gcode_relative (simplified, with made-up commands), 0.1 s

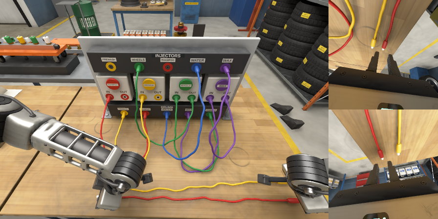R 241 -413 61, -1 -53 -85, 100 -2 1, 25. L 249 185 61, 1 53 -85, -100 2 0, 25. Base. Head 0 46. Camera 120 0 555, 70 0 -72, 0 -100 0

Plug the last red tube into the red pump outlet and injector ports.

G4 P0
